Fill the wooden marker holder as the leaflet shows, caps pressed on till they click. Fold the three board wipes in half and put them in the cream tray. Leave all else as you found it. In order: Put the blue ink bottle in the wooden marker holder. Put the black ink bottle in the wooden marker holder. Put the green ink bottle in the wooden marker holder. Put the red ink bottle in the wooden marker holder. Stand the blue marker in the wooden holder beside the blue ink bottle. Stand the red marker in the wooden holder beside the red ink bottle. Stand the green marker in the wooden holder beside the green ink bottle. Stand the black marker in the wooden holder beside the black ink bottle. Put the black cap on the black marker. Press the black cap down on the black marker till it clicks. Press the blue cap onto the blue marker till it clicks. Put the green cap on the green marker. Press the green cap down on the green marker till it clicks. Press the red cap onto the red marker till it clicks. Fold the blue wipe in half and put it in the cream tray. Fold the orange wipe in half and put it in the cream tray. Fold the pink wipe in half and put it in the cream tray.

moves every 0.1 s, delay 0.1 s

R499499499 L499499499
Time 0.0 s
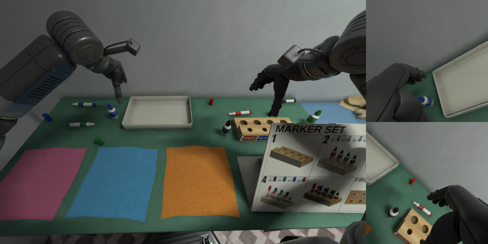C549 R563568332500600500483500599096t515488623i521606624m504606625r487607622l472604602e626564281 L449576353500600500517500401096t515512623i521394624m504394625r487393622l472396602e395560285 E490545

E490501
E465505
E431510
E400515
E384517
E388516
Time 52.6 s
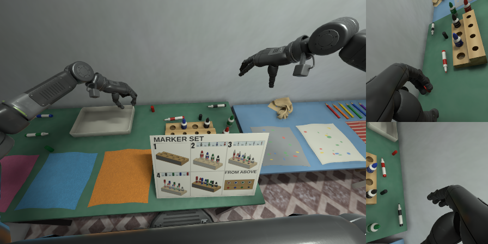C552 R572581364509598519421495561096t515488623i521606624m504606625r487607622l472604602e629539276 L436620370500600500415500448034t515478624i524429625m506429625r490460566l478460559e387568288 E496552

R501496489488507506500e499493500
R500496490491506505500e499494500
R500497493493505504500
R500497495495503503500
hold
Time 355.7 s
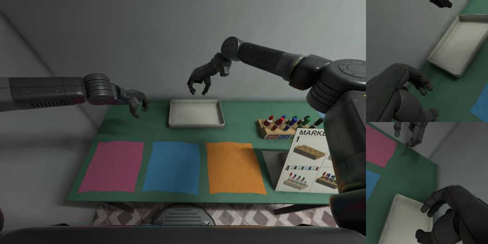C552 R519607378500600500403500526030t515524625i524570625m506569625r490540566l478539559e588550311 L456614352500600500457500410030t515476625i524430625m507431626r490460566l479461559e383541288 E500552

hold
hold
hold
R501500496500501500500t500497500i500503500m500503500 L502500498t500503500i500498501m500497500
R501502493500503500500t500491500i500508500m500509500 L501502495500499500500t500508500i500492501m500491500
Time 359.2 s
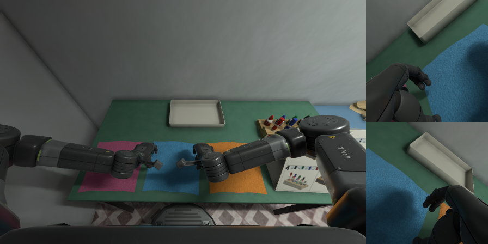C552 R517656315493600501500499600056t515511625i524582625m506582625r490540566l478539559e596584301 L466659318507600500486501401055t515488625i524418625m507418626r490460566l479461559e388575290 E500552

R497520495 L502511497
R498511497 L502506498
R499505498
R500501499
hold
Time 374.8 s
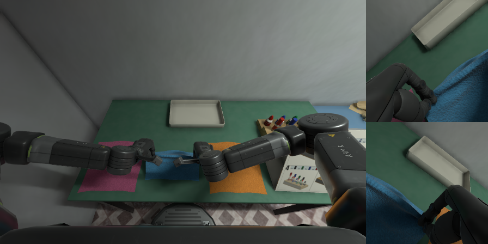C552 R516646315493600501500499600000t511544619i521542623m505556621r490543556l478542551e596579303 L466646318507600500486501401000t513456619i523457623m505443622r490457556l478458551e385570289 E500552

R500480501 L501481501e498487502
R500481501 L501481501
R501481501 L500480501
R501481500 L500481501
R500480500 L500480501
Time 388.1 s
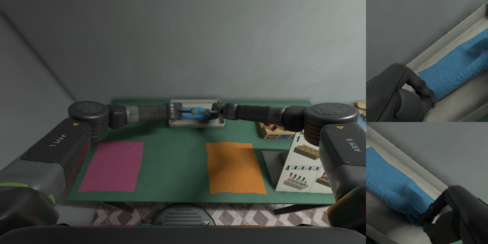C552 R546661384493599510494490599000t512544619i522542622m506557621r490543556l478542551e595574304 L497661384507599509492510401000t513455619i523457623m505444622r490457556l478458551e434580312 E500552

L499501497499500500500
hold
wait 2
Rt506512495i498494497m500496499r500500501l500500501 Lt504489495i497507497m500505498r500500501l501500501
R499499499t505500500i502506501m500502501r500500503l500500503 Lt503501501i500495501m501498501r500501504l501502502
Rt504486504i503520503m501509503r500498508l501498506 Lt502515504i502482503m501491503r500502508l501502507
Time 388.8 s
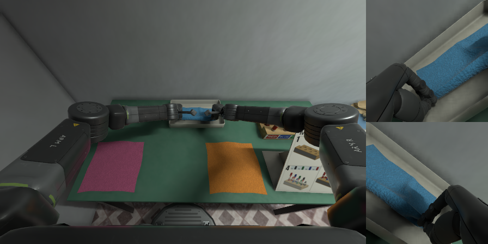C552 R546662383493599509494491599000t512544620i522542623m506557622r490543556l478542551e595574304 L496662384507599508492509401000t513455619i524457623m505444622r490457556l478458551e434580312 E500552

Rt503481504i501524502m501511503r500499506l501497507 Lt502519505i500477502m501488503r500501506l500502504
Rt502481505m501510503l500499503 Lt502519504m501489502r500501503l500501503
Rt500490502i499511500m500505501r500500502l500500502 Lt500510502i499488500m500495501r500500502l500500502
Rr500500502l500500502 Lt500503500r500500502
Lr500500502
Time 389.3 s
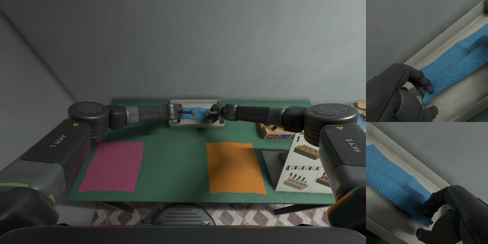C552 R546662383493599509494491599027t515525624i524567625m507569625r490541563l478540557e595574304 L496662384507599508492509401028t515475624i524433625m506431625r490459563l478461557e434580312 E500552

Ri500501501r500500502 Lr500500502l501500502
Ri500501501r500499501
Rt500501500r500499501l501500500 Lr500501501
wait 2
R500497499 L499498499
R500495499 L499496499
R500492499 L499492499
R499489499 L499489499
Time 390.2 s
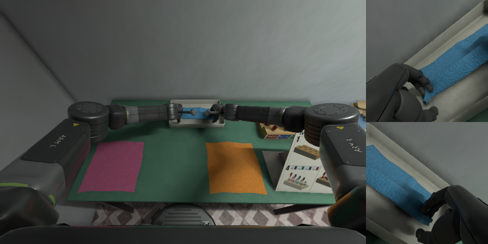C552 R546661383493599509494491599028t515526624i524569626m506569625r490540566l479539559e596573304 L496661384507599508492509401028t515474624i524432625m506431625r490460566l479461559e434579312 E500552

R499486499 L499486499
R499485499 L499484499
R499484499 L499483499e497488503
R499484499 L500484499
R500485499 L500485499
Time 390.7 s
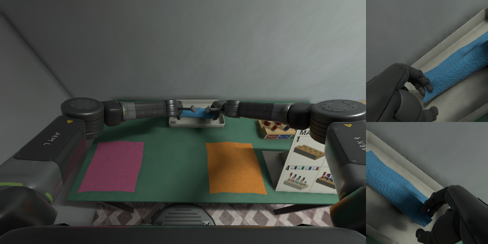C552 R546655383493599509494490599028t515526624i524569626m506569625r490540566l479539559e598569304 L496655384507599509492509401028t515474624i524432625m506431625r490460566l479461559e432575313 E500552

R500487499 L500487499
R499490499 L499491499
R499493499 L499493499
hold
R499497499
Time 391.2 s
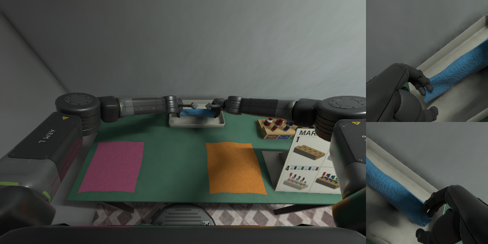C552 R546651384493599509494490599028t515526624i524569626m506569625r490540566l479539559e599567304 L497650384507599508492509401028t515474624i524431625m506431625r490460566l479461559e431573314 E500552

hold
hold
hold
hold
hold
R500500499499500500500
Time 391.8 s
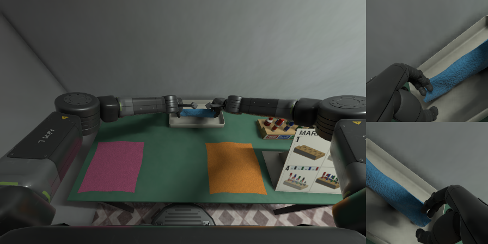C552 R546650383493599509494491599028t515526624i524569626m506569625r490540566l479539559e599567304 L497650384507599508492509401028t515474624i524431625m506431625r490460566l479461559e431573314 E500552

R500501498 L499500498499500500500
R499502497498500500500 L499502497498500500500
R499503496498500500500 L499504496497500500500
R499504495497500500500 L499505495497500500500
R499506494496500500500 L499506495497500500500
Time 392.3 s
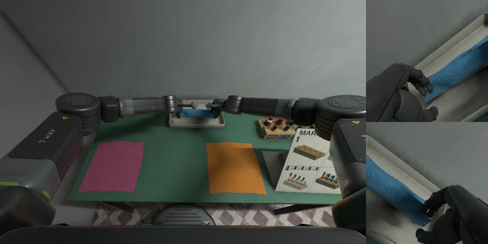C552 R546652382493600506494494600028t515526624i524569626m506569625r490540566l479539559e599567304 L496652383507600505492506400028t515474624i524431625m506431625r490460566l479461559e431574314 E500552

R499506495496500500500 L500506495496500500500
R499504496497500500500e494497505 L500505496
R500503497498500499500 L499503496498500500500
L499502497498500500500
R499500498499500500500
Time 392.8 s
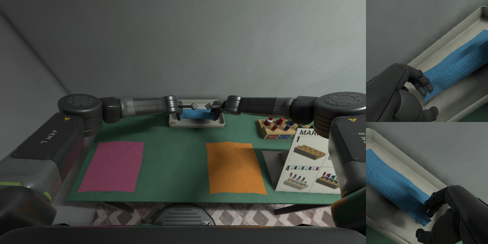C552 R546654381493600501494499600028t515526624i524569626m506569625r490540566l479539559e597566305 L496654381506600500492501400028t515474624i524431625m506431625r490460566l479461559e432574314 E500552

R499499498
hold
hold
hold
R499499498499500500500 L499499498
L499499497499500499500
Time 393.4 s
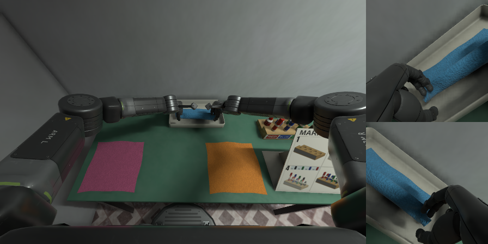C552 R546655380493600500494500600028t515526624i524569626m506569625r490540566l479539559e597566305 L496655381506600500492500400028t515474624i524431625m506431625r490460566l479461559e432574314 E500552

R499499497497500500500 L499500497497500499500
R499500496495500500500 L500500496495500500500
R500500496494500499500 L500500495493500500500
R500501495493500499500 L499500495493500500500e506496502
R500501494492500500500 L499501495493500500500
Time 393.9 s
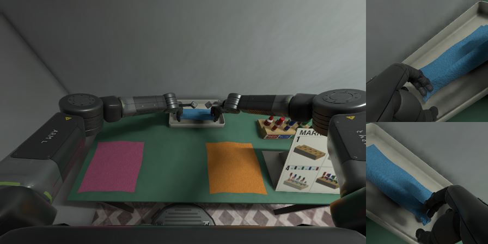C552 R546655379493599492494508600028t515526624i524569626m506569625r490540566l479539559e595564307 L496655379507599491492492401028t515474624i524431625m506431625r490460566l479461559e433574314 E500552

R499501494492500500500 L499501494493500500500
R499501494492500500500 L499501494492500500500
R499500494493500500500 L499501494492500500500
R500500495493500500500 L500500495493500500500
R499500495494500500500 L500500495494500500500
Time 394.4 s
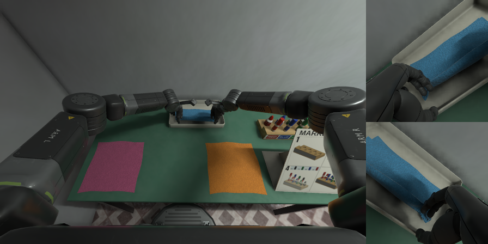C552 R546657376493597479494521598028t515526624i524569626m506569625r490540566l479539559e593564308 L496657376507597479492479403028t515474624i524431625m506431625r490460566l479461559e435574314 E500552

R499500496496500500500 L500500496496500500500
R499500497498500500500 L499500497497500500500
R499499498499500500500
hold
hold
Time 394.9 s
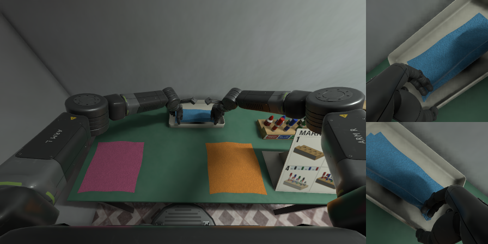C552 R546657375493596475494525597028t515526624i524569626m506569625r490540566l479539559e592565308 L497657375507596474492475404028t515474624i524431625m506431625r490460566l479461559e436574314 E500552

L499499499
hold
R500499498t500495500i500505500m500505500 L499499498t500507500i500494500m500494500
R500500496t500489500i500510500m500510500 L499499496t500512500i500488500m500488500
R500500495t500484500i500515500m500515500 L499500495t500517500i500484500m500484500
R499500494t500483500i500516500m500516500 L499500495t500516500i500485500m500484500
R499499494 L499500495i500490500m500490500
R499499495i500506499 L499500494
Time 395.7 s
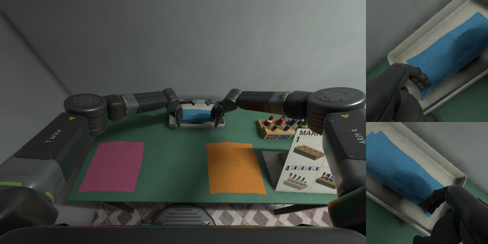C552 R546657373493596475494525597062t515509625i524586626m506586625r490540566l479539559e593565308 L496657374507596474492475404064t515492624i524414625m506413626r490460566l479461559e435574314 E500552

R500500495 L500500494
R499500495 L500500494
R499500494 L499500494
R499500494e500497501 L499500494
R500500494 L499500495e500499501
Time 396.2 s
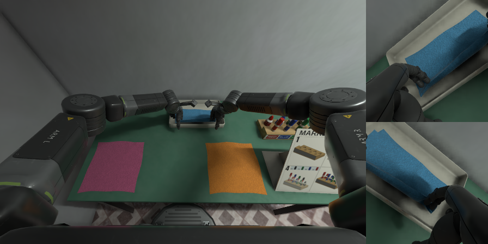C552 R546658371493596475494525597069t515504625i524589625m506589625r490540566l479539559e594564307 L496658372507596474492475404070t515496624i524411625m506411626r490460566l479461559e433575314 E500552

R499499495 L499500495e500497501
R499499495 L499499495e500496501
R499500495 L499500494e499500500
R500500495 L499499496e498501499
hold
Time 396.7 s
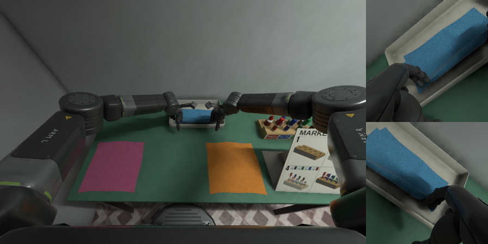C552 R546658369493596475494525597069t515504625i524589625m506589625r490540566l479539559e595563307 L496658370507596474492475404070t515496624i524411625m506411626r490460566l479461559e432574314 E500552

hold
hold
R499498499 L500498499
R499497499 L500497499
R499495499 L500495499
R499493499 L499493499
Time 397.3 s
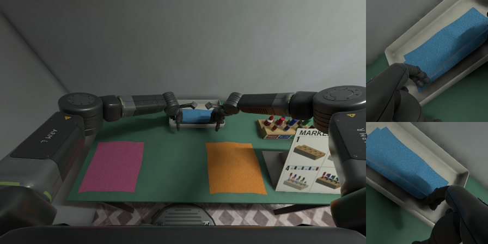C552 R546658369493596475494525597069t515504625i524589625m506589625r490540566l479539559e595563307 L496658369507596474492475404070t515496624i524411625m506411626r490460566l479461559e432573314 E500552

R499492499 L499492499
R499491499 L499491498
R500491499 L499491498
R500491498 L499492499
L499494499
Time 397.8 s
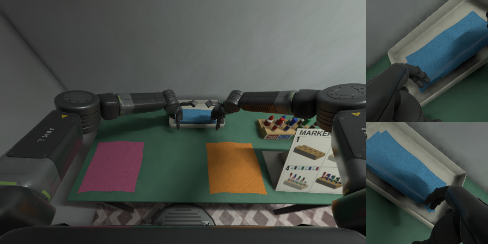C552 R546654369493596475494525597069t515504625i524589625m506589625r490540566l479539559e597561306 L496654369507596474492475404070t515496624i524411625m506411626r490460566l479461559e431571314 E500552

R499496499 L499496499
hold
hold
R499498499
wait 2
R500497496500500499500t500505500i500494500m500495500 L500497498501501500500t500493500i500505500m500505500
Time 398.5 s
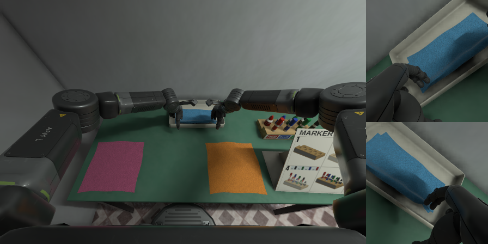C552 R546653369493596475494525597069t515504625i524589625m506589625r490540566l479539559e597560306 L496653369507596474492475404070t515496624i524411625m506411626r490460566l479461559e431571314 E500552

R500495493501501498500 L500495496501503499500
R500491488502501497500i500494500m500495500 L501492492502505499500i500505500m500505500
R502488484504502495500t500500499i500499500m500499500 L503490488503507498500t500496500i500501500m500501499
R506487479504502495500t500508499i500495500m500496499r500500499l500500499 L506488484505508498500t500489500i500505500m500505499r500499498l500500499
R510488475504502496500t500501500i500499500m500498500r500500501l500499500 L509489480505508498500t500498500i500502500m500502500r500499500l500501500
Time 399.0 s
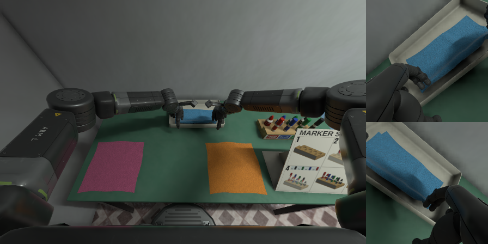C552 R547650364497598478497522598060t515509624i524583625m506584625r490540566l479539559e601556304 L497650366507597477485478404057t515488624i524416625m506416625r490460566l479461559e426569314 E500552

R515491473504501497500t500506500i500497500m500497500r500500499l500499500 L513491477505506499500t500502500
R518495472504500499500t500498500i500502500m500501500r500500501l500500501e524494483 L517494475504504499500r500500501l500500501e501497501
R521497472503500500500t500499500m500501500 L520496473503502500500
R521498472503500500500 L522497471503501500500
R521498472503500500500 L523498470504500500500
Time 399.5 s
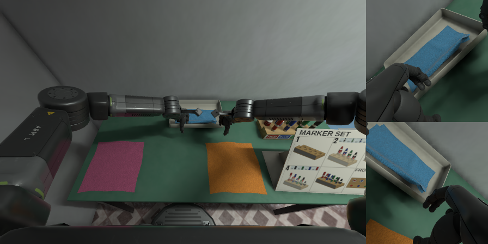C552 R555647352499599485499515599055t515512624i524582625m506582625r490540566l479539560e613554295 L505647355506598484477486404055t515488624i524418625m506418625r490459566l479461560e426568314 E500552

R521499472503500500500 L522498470504500499500
R521498472503500500500 L522498471504500500500
R521499472503500499500 L522498471503500500500e516505502
R520499472503500500500 L522499471503500500500e519505502
R520501472503500500500e521508466 L521500471503500500500e519507501
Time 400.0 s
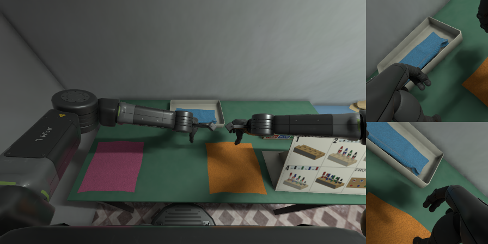C552 R565647340500599490499510599056t515511624i524582625m506583625r490540566l479539560e623555284 L515647343507599490477491403055t515488624i524418625m506418625r490459566l479461560e431571315 E500552

R520503472503500500500 L521503470503500500500e520510500
R519505472503500500500 L521505470503501500500e522512499
R518506472503500500500 L520506470503501500500e523513498
R518507472503500500500 L520507470503501500500e524513497
R518509473 L519509471503500500500e524513496
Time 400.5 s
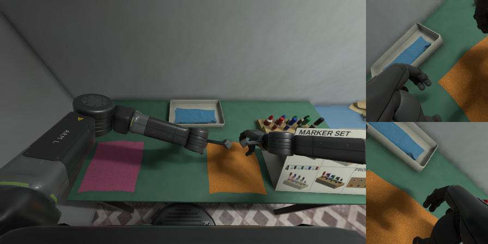C552 R575649326500600496499504600056t515511624i524582625m506583625r490540566l479539560e633558265 L527649328507600495476497403055t515488624i524418625m506418625r490459566l479461560e443577315 E500552

R517510474502501500500 L519511473503500500500
R515513478502501500500 L516514476
R511516482 L513517481502500499500e516524489
R508519487501500499500e501509492 L508519486e508528487
R504519491 L505520491501501500500e503530485
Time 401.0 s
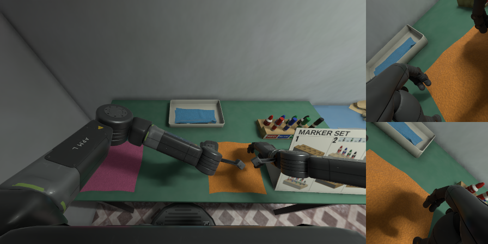C552 R583656316500600499500501600056t515511624i524582625m506583625r490540566l479539560e635560256 L535656317507600499476501403055t515488624i524418625m506418625r490459566l479461560e451587311 E500552

R502515495 L502516496e501524487
R500509499 L501510498e500517490
R500504500 L499505499
hold
hold
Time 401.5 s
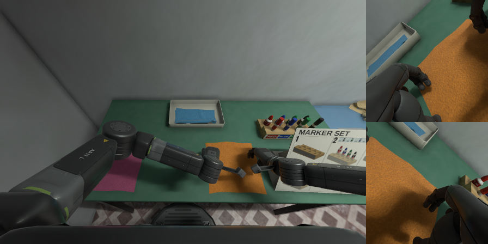C552 R584662314500600499500501600056t515511624i524582625m506583625r490540566l479539560e635563257 L536662315506600500475501403055t515488624i524418625m506418625r490459566l479461560e451594307 E500552

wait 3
R499499500
L499499500
hold
R499499500
hold
hold
R499500500 L499501500
R499502500 L499503500
R499505499 L499505500
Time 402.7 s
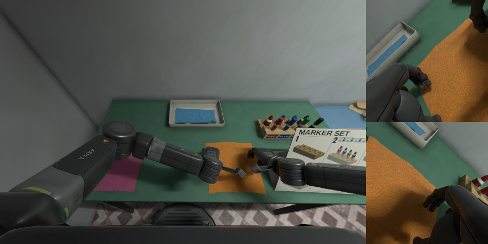C552 R584662314500600499500501600056t515511624i524582625m506583625r490540566l479539560e634563257 L536663315506600500475501403055t515488624i524418625m506418625r490459566l479461560e451595306 E500552

R499506499 L500506500
R499505500 L500505500
R499503500 L499504499
R499502500
hold
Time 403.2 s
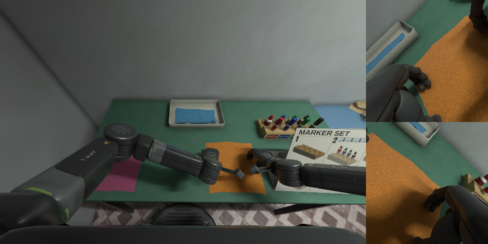C552 R584665314500600499500501600056t515511624i524582625m506583625r490540566l479539560e634564259 L536665315506600500475501403055t515488624i524418625m506418625r490459566l479461560e451596305 E500552

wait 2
R499499499 L499500500
R499500499 L499501500
R499502499
R499503500 L500501499
R499503500
